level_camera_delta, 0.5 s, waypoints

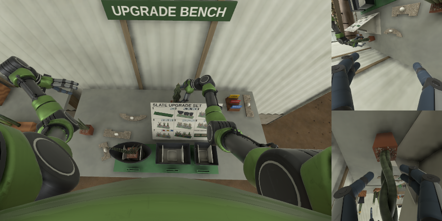R 86 854 505, -56 79 -25, 40 0 -92, 58, tips 0 -38 145, 12 36 147, -12 38 147. L -523 674 449, 73 67 8, -68 72 12, 119, tips 0 69 145, 12 -68 146, -12 -68 147. Base. Camera 997, 0 90 43, 100 0 0

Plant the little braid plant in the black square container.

R494502497500500500491t500506500i500494500m500493500 L500500500500500500499t500499500i500500500m500501500 B500500500
